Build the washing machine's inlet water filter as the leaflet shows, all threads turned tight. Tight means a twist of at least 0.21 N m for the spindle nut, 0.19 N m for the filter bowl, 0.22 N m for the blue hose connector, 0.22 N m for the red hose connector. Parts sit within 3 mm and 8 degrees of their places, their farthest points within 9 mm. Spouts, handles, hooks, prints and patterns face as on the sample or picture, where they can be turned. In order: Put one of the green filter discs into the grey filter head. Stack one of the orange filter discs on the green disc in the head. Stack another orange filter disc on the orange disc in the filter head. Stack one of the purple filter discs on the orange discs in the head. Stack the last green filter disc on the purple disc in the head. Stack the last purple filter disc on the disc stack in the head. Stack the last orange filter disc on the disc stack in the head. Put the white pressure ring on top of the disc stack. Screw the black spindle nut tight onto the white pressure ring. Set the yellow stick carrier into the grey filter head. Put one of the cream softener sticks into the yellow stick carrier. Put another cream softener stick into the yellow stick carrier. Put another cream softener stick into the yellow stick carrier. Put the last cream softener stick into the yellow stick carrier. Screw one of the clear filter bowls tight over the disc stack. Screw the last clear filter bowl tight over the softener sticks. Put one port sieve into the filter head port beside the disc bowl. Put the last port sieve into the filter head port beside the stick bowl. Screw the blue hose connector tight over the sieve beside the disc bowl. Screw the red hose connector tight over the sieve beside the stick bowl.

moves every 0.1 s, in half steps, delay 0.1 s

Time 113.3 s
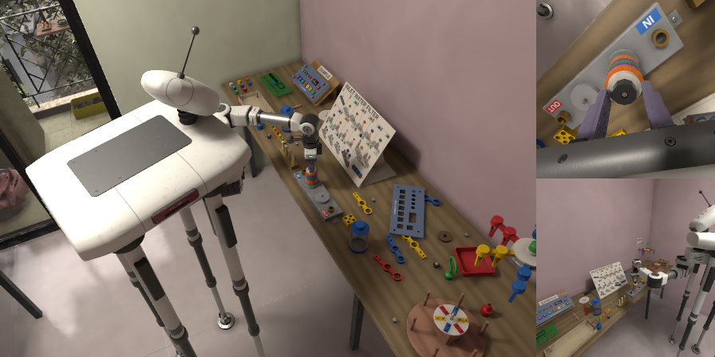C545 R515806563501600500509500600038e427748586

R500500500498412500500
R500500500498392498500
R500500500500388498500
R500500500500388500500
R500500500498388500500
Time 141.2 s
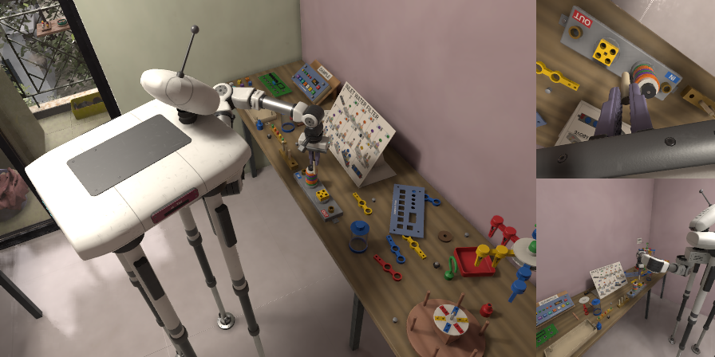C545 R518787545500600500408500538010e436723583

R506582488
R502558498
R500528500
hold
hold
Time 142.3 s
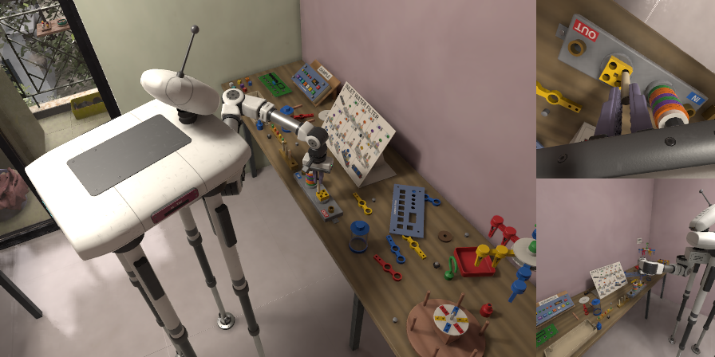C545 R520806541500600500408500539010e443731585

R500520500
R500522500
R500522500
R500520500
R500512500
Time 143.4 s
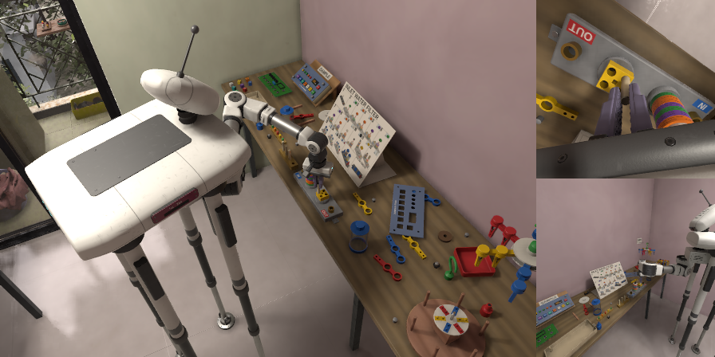C545 R520812541500600500408500539010e443734585

R500504500
hold
R500488500
R500468500
R496446510
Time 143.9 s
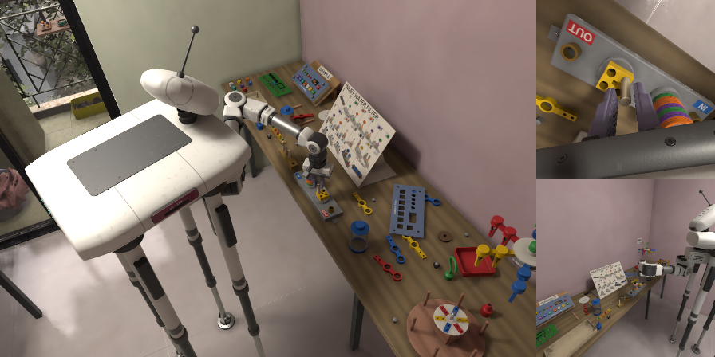C545 R520812541500600500408500539020e443734585

R489430526500498500500
R477440555500494500500
R464470585500490500500
R457492603500488500503
R455500609500486502500
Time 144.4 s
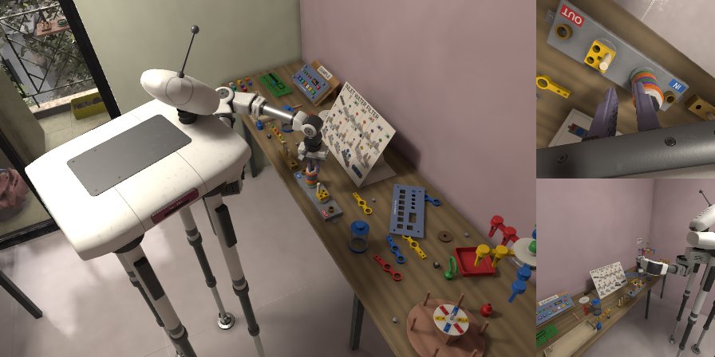C545 R515799552500600500406500535020e431728584

R453500609502486502500
R453500607502488500500
R455498607500488500500
R455498607500488500500
R455500607502488500500
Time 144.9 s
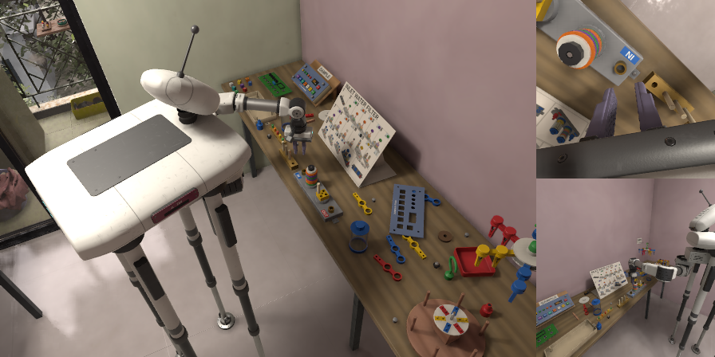C545 R503798582500600499403500523023e413730581

R455502607502488500500
R462524587502490502503
R477562553500494502500
R491576524
R498562508
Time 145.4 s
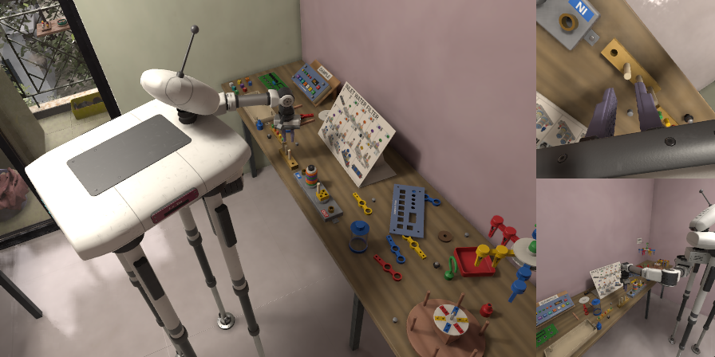C545 R492804606500600499401500514024e407735580

R500536500
R500514498
hold
hold
R502516498502498498500
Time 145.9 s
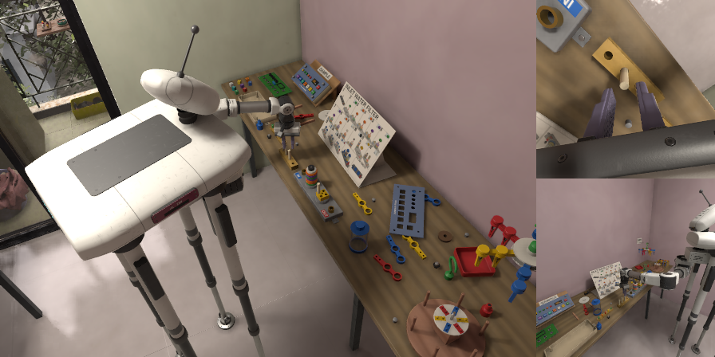C545 R492813607499600500401500514026e407740581

R502532498
R500538498
R500532498
R502520498
hold
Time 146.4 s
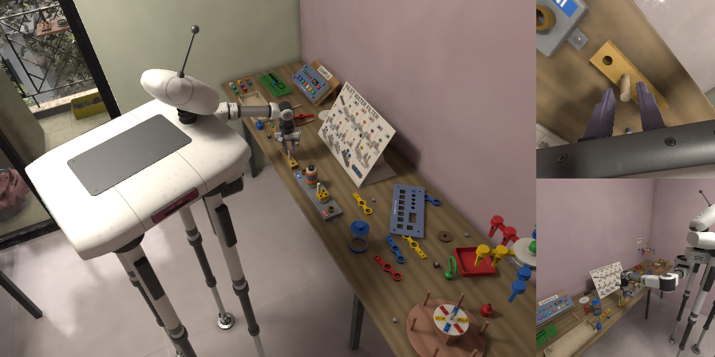C545 R492821606500600500401500513026e407743581

hold
R500498500500500500481
hold
hold
hold
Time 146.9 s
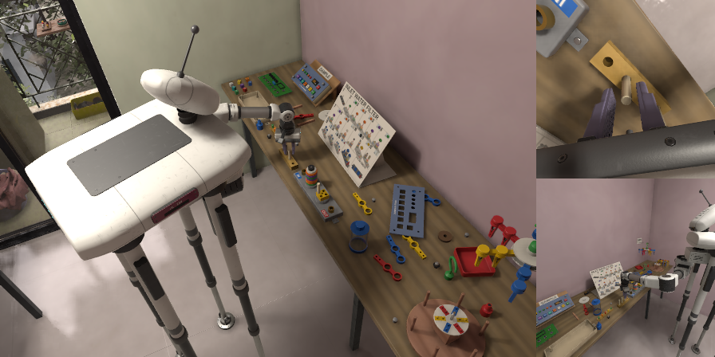C545 R493821606500600500401500513021e407743582

hold
hold
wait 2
R500480500500500500490
R500456500
R500432500
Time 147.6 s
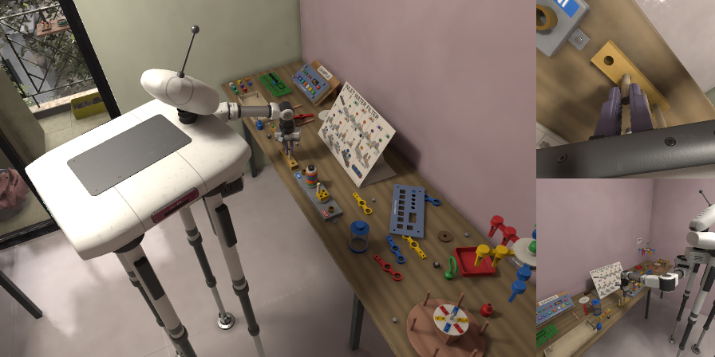C545 R493818606500600500401500513011e407743581

R500414498
R502396492
R509390478500502500500
R529410445500506500500
R546440415500510500500
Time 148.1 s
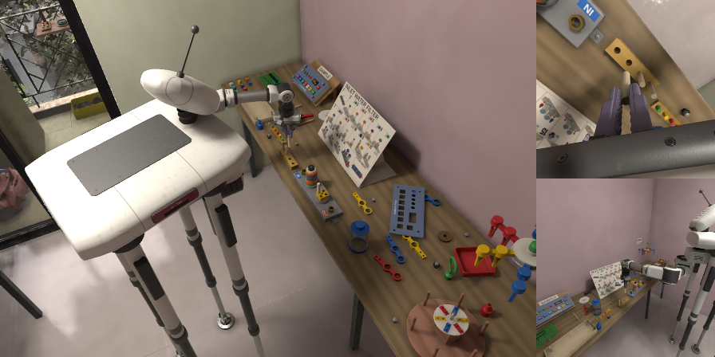C545 R494793602501600501401501514011e406730579

R555468397500512500500
R557482390498512500500
R559486388498512500500
R559488388498512500500
R559488388500512500500
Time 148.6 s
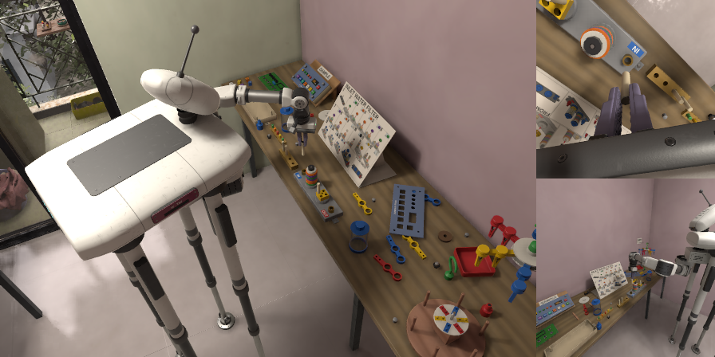C545 R509785574500600501403500525011e417723580

R559486388500512500500
R559486388498512498500e588510510
R557492392498512498500e592518508
R548522411500510500500e584516504
R536554433500508500500e572520500
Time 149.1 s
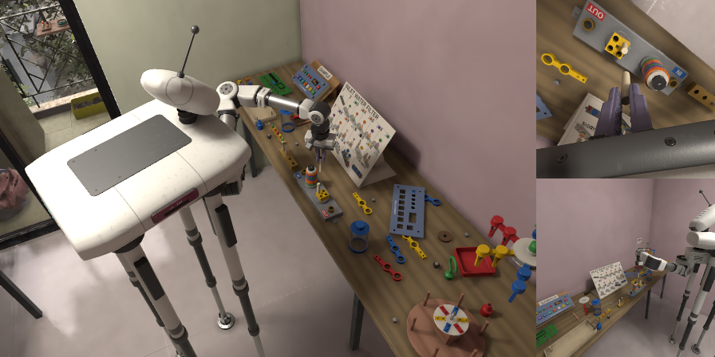C545 R524783544500600501407500536011e440721582

R519578463
R506586490
R500576500
R498556502
R500530502
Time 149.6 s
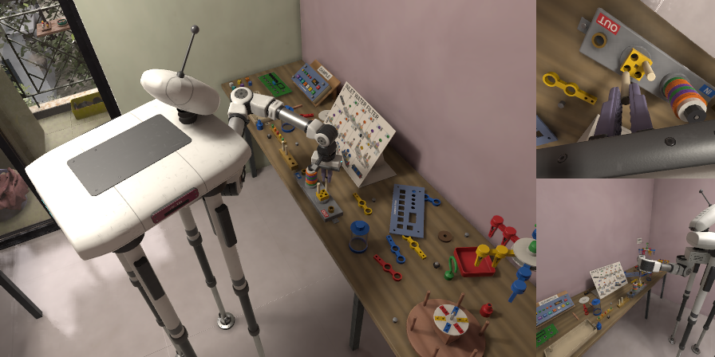C545 R528803538500600501408500538011e451729583

R500510500
hold
hold
R498506500500502500500
R496512500
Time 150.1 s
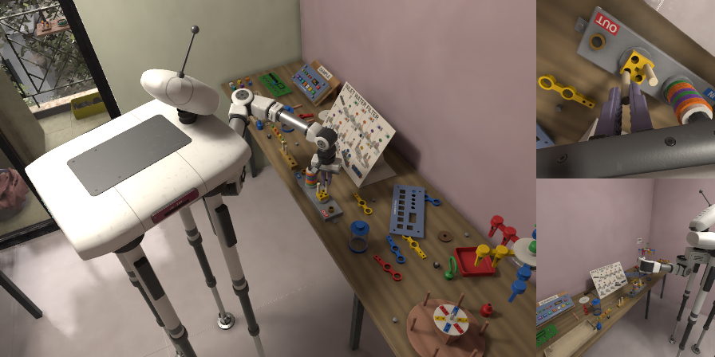C545 R528805538500600501408500538011e452731584

R496516502498502500500
R498516502
R500518500
R500520500
R500520500
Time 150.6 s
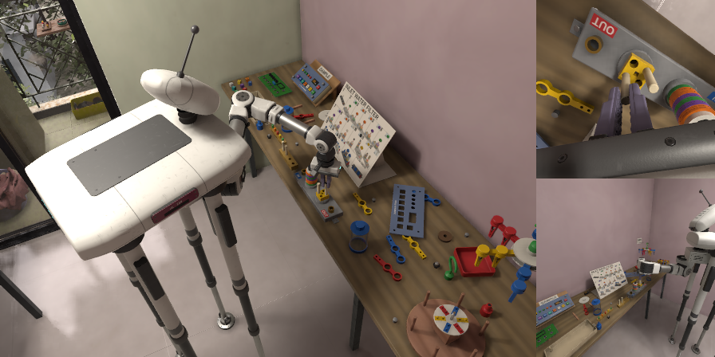C545 R527810538500600500408500539011e451734584

R500518500
R500510500
R500504500
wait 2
R500504500500500500510
R500504500500500500509
hold
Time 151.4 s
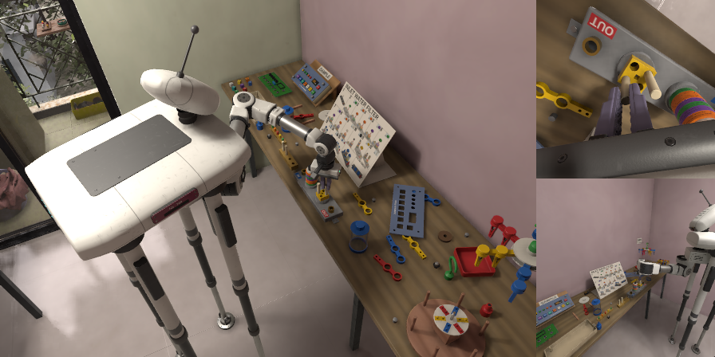C545 R527812538501600500408500539011e452735584

hold
hold
hold
R500486500
R500466500
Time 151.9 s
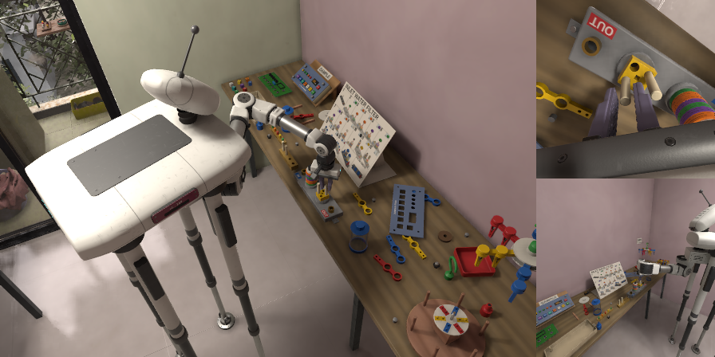C545 R527813538500600500408500539020e452736584

R494446510
R485432528500498500500
R471440555
R458470583500498502500
R451494601500496502503
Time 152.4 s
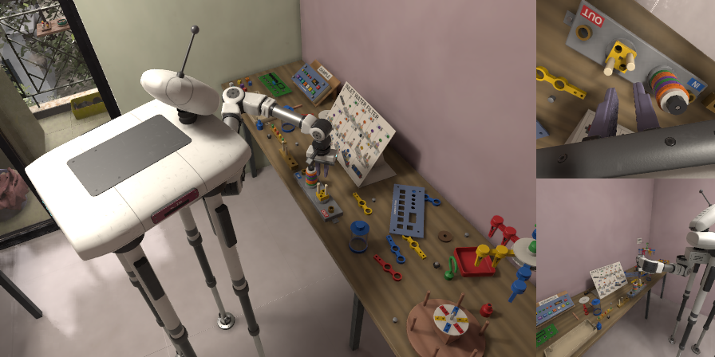C545 R523799546501600500408501539020e444729584

R447500607
R447500607500496500500
R445500605
R445500607502496500500
R447498607502496502500
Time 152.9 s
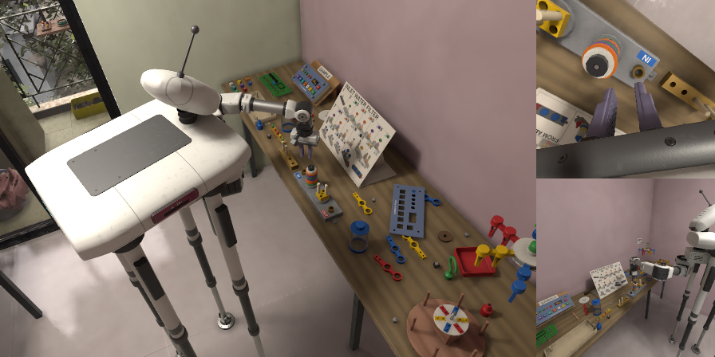C545 R508798575501600500407501536023e420731583

R447498605500496502500
R447500605500496500500
R447500605502496500503
R447500605
R456522587502498500500
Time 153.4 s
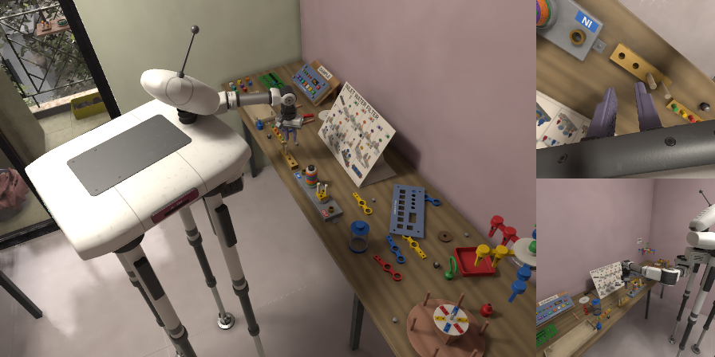C545 R494798604500600500405500532023e408733580

R473560555
R489576524
R498564506
R500538500
R502516500
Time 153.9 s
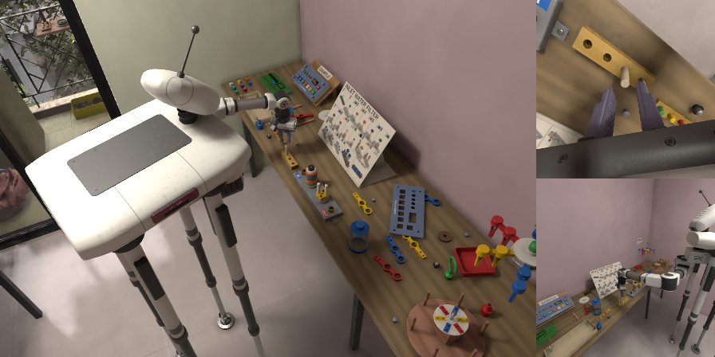C545 R489812615500600500405500531026e406741581

hold
hold
hold
R500516500500498502500
R500532502
R500538504
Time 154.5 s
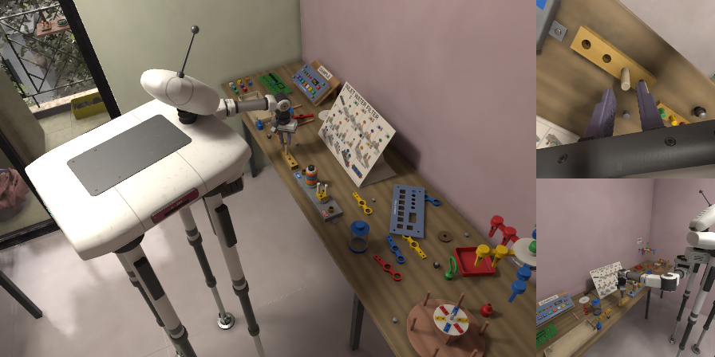C545 R489815615500600501405500531026e406742581

R500532504
R500520502
hold
hold
R500498500498498500482
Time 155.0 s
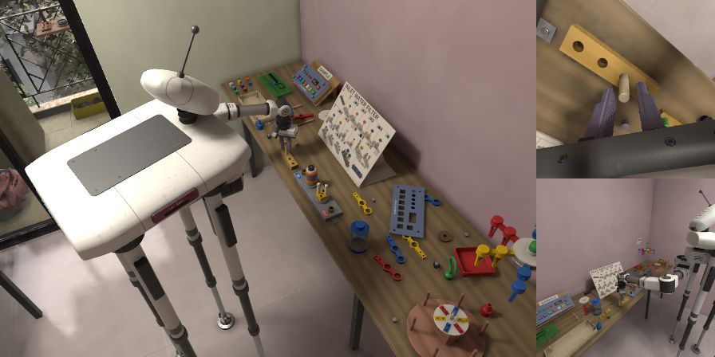C545 R489821615500600500405500531026e407746582

hold
R502500500500500500500
hold
hold
hold
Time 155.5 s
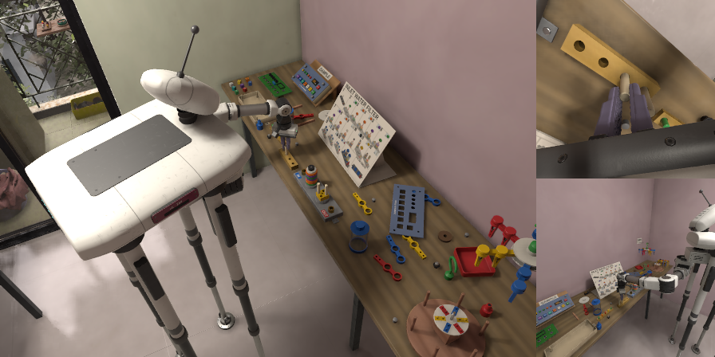C545 R489821615500600500405500530010e407746582

hold
R500500500500500500490
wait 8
R500478500
R500454500
R500432500
R504420494
R519418463500502500500
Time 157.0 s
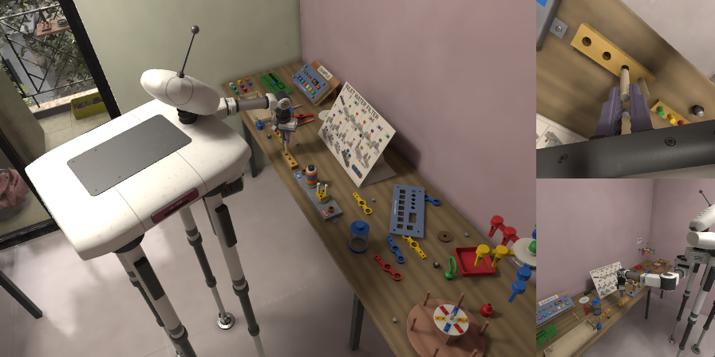C545 R489810615500600500405500530010e407741581

R536428431
R548442409500504500500
R553456397
R557462392498504500500
R557462392498504500500
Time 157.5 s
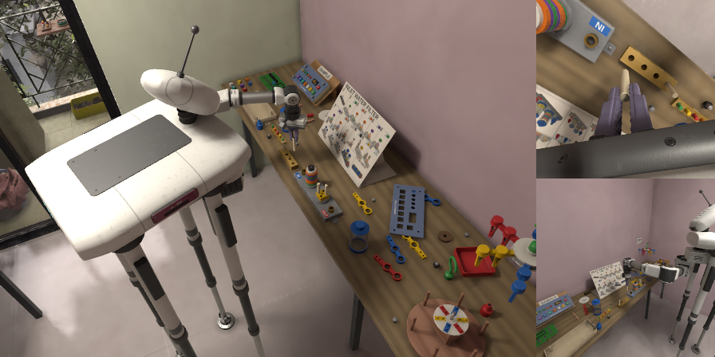C545 R500794594499600501405499533010e410730580

R555460395498504500500
R555462395
R557462392500504498500
R557462392500504498500
R555462393498504500500e578486502
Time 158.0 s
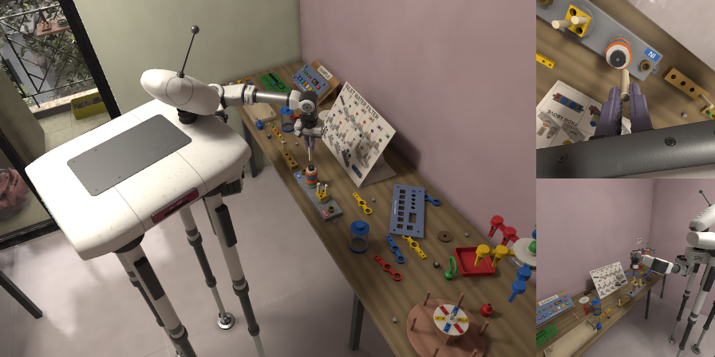C545 R515783565500600501407499536010e425722582

R553474397498504500500e584512508
R540524423e568530510
R525576455
R512598482
R502596494
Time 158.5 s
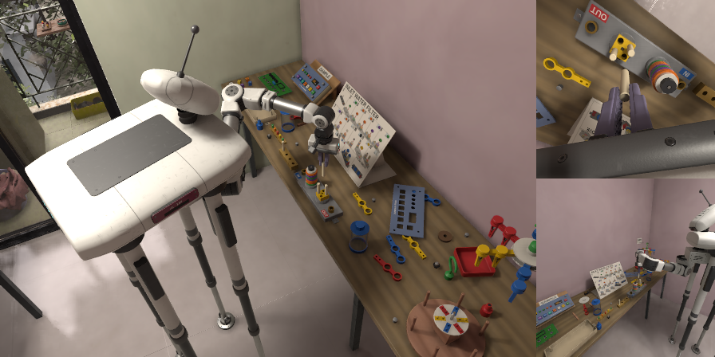C545 R526789544499600500407499538010e444725583

R498578500500502498500
R498556502
R500530502500500500500
R500510500
hold
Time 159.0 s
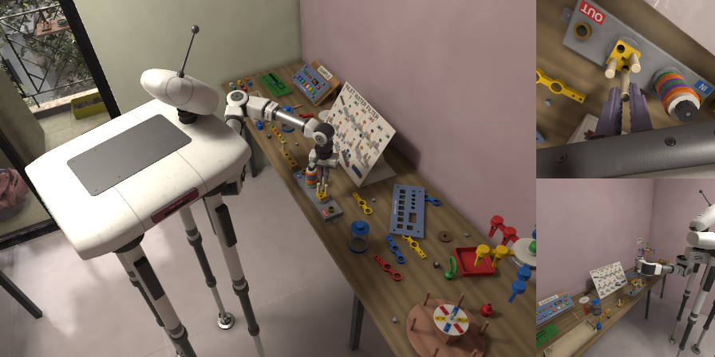C545 R526805544500600500408500538010e446734585

hold
R498506500
R496512498500502500500
R496516498
R498518500
R500520500
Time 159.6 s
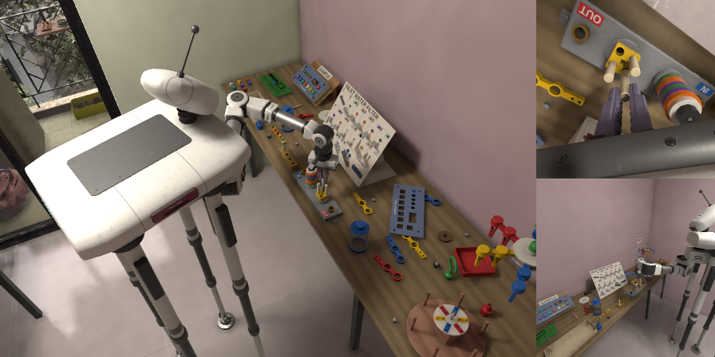C545 R525807544500600500408500539010e446735585

R500520500
R500520500
R500518500
R502512500
hold
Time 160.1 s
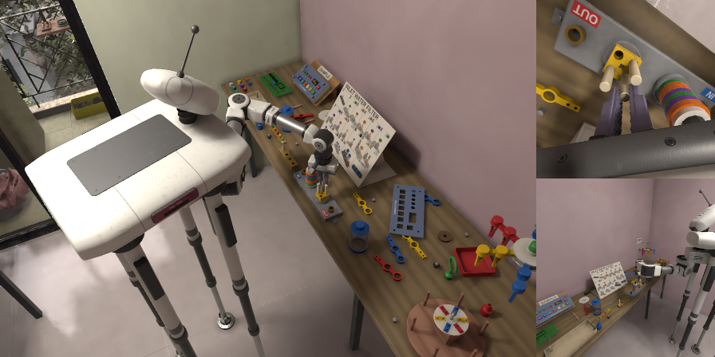C545 R525812544500600500408500539010e447737585

hold
R500504500500500500510
hold
hold
hold
hold
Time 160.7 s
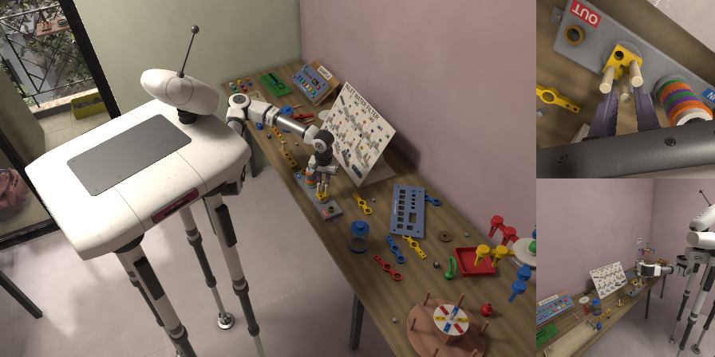C545 R525813544500600500408500539020e447738585

hold
R500486500
R500466500
R496440506
R492416514
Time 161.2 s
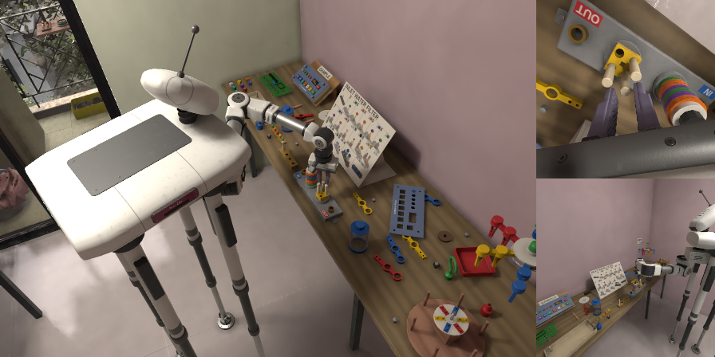C545 R525808544500600500408500539020e447736585

R479426539
R462466575500502500500
R451500599500504500500
R447514607
R445516605500504500503
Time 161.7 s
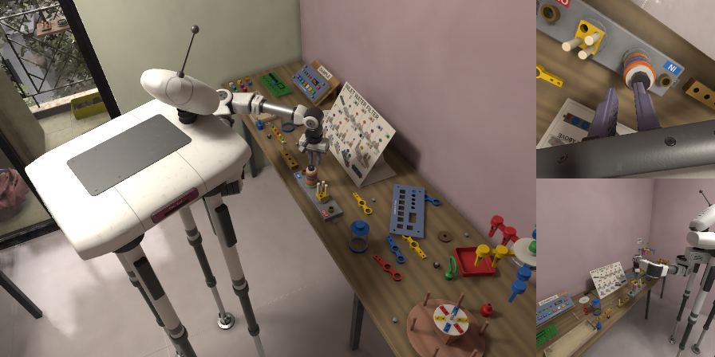C545 R516797561500600500409500541020e432731585

R445514605
R447514605502502502500
R447514605502504502500
R447514605
R445514605500502500500
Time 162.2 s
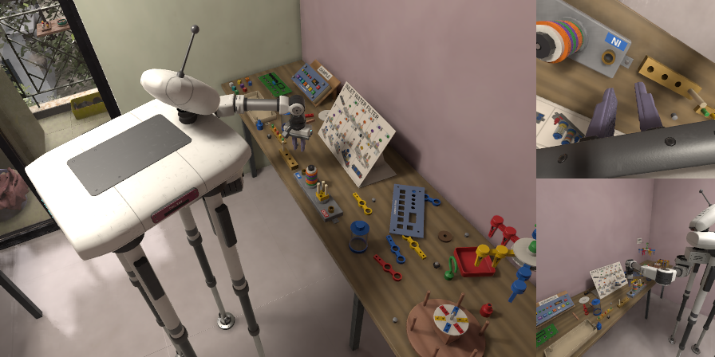C545 R502801590500600500410500544023e414735582

R445514605502504500500
R447514605502504500500
R450518595502502500503
R456528583500502502500
R471538559
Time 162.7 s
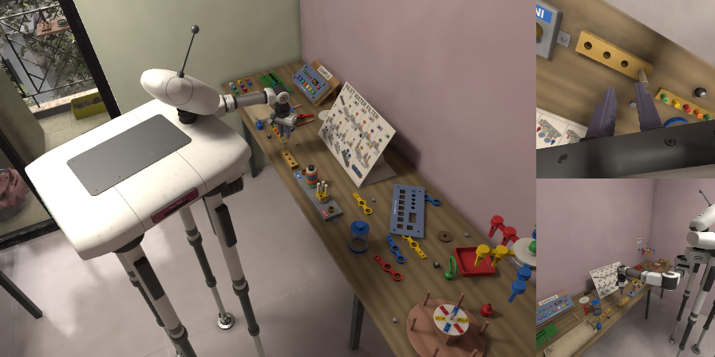C545 R488806618500600500411500546023e406739581

R489542526
R498534504
hold
hold
hold
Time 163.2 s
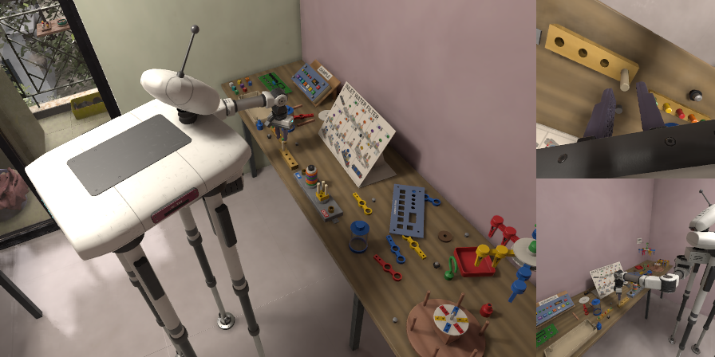C545 R485813623500600500412500547026e406744581

hold
hold
R500516496502500498500
R500532492
R498538494
R500536498
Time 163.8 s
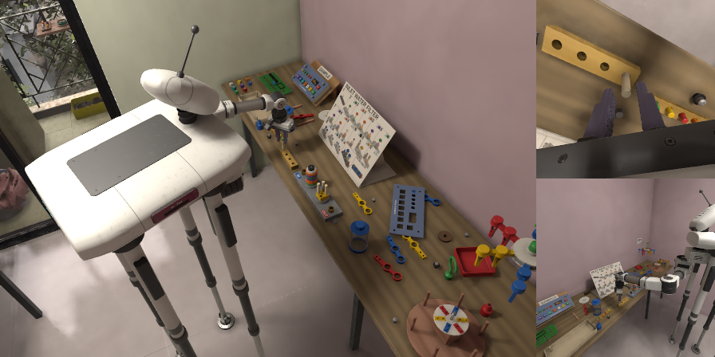C545 R485818622501600501411500547026e405745581

R500522500
hold
hold
R500500500500502500481
hold
R500500500500500500500
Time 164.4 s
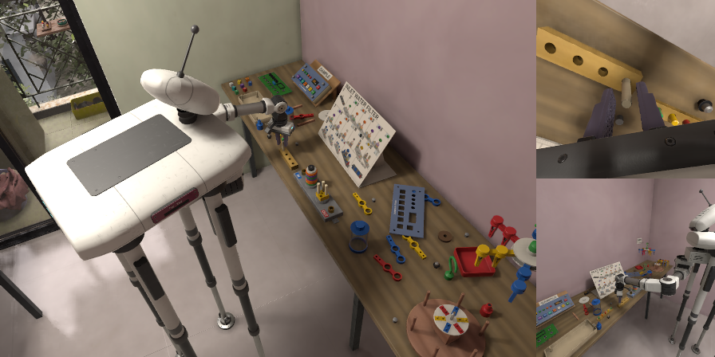C545 R485821622501600501412500547026e405748581

hold
hold
hold
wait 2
R500478500500500500490
R500454498
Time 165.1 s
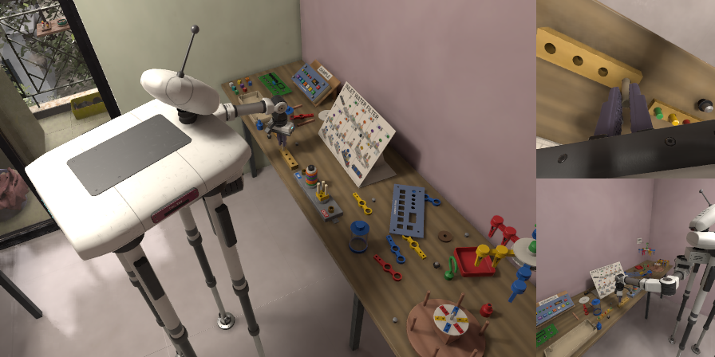C545 R485821622501600501412500547011e405748581

R500430498
R502418492
R517420462500498500500
R532432427e502466496
R542448403500498500500
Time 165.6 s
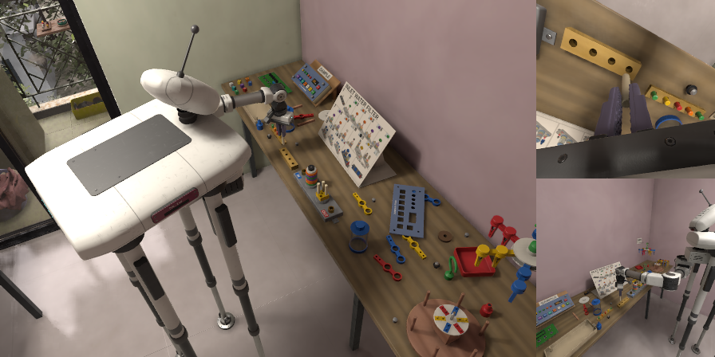C545 R487803618501600501411500546010e404738580

R545462393498496500500
R547468389
R549468387498498500500
R549468385498496498500
R549466387
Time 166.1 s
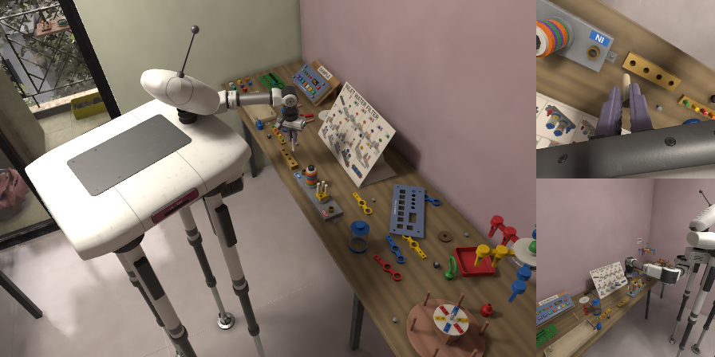C545 R498792590500600501410500544010e409730580

R549466387498498500500
R549468387498496500500
R549468387
R547468387500498498500
R547468387500496500500e588486504
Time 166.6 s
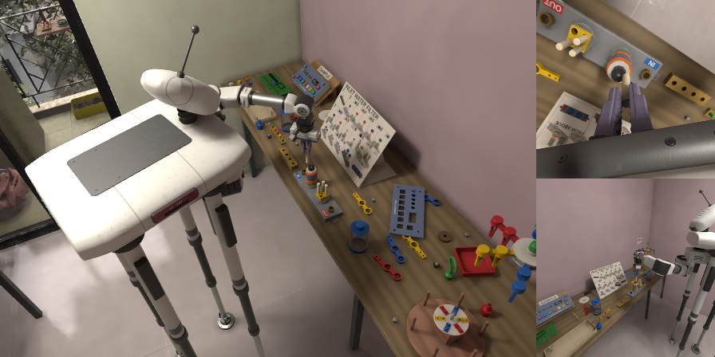C545 R511783559500600501409500541010e424722581

R545480391498496500500e594504506
R536528421
R521578453
R509600480
R504594496
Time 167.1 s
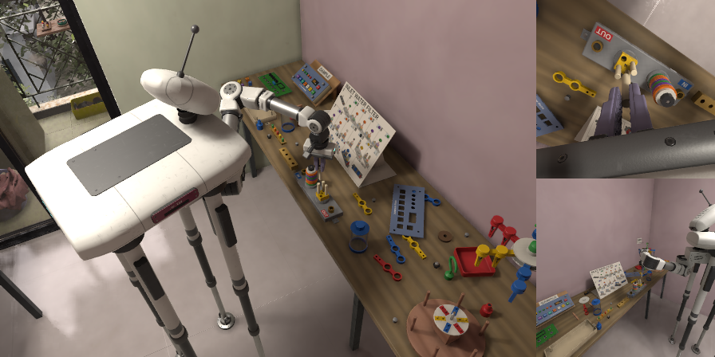C545 R521787535500600501408500539010e445723583

R500578502
R498558500
R500530500
hold
hold
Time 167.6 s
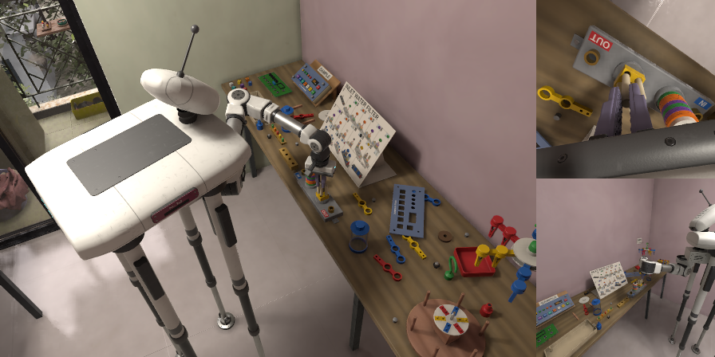C545 R522805534500600501408500539010e448731584

hold
hold
R498508502
R498514504500498500500
R498518504
R500518502
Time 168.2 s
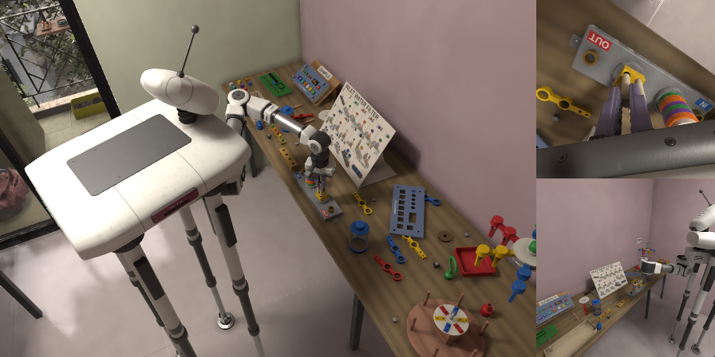C545 R521806535500600501408500539010e448732585

R500518500
R500520500
R500522500
R500520500
hold
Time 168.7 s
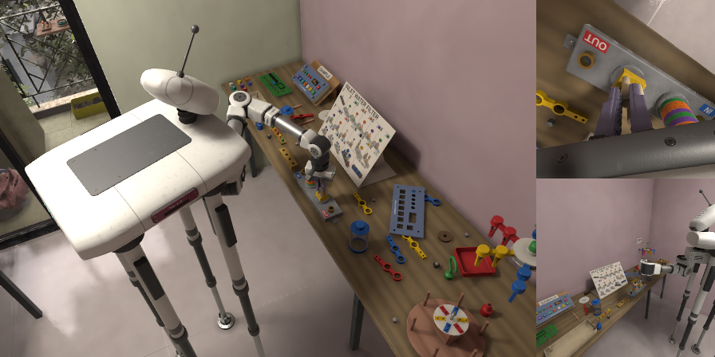C545 R521812535500600501408500538011e448735585

hold
R500506500500500500510
R500506500500500502509
hold
R500506502498500500500
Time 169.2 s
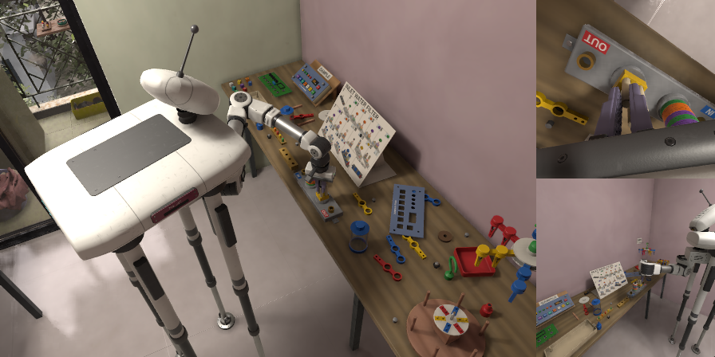C545 R521813535500600501408500538017e449735585

R500496500
R500474500
R498454504500498500500
R493436522500488500500
R485432544500474500507
